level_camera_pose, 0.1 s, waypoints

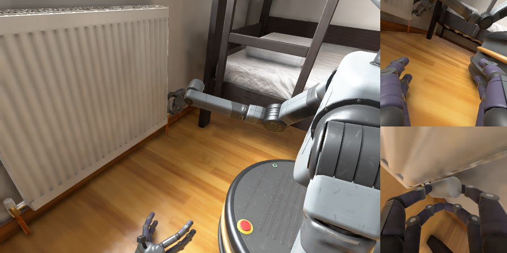R -77 644 1173, -52 71 48, -15 -63 76, 49, tips 23 -33 175, 22 35 177, -22 7 169, -22 -8 170. L -20 771 467, 45 7 89, 84 -37 -39, 151, tips 22 88 176, 22 -88 176, -22 -88 176, -22 88 176. Camera 862, 4 56 83, 100 -7 0
R481661543448571548485437576049t500500500i500500500m500500500r500500500 L495693367545507589584463461151t500500500i500500500m500500500r500500500

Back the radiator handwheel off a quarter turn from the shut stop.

R481661544445570546480436574055t500496500i500503500m500503500r500497500
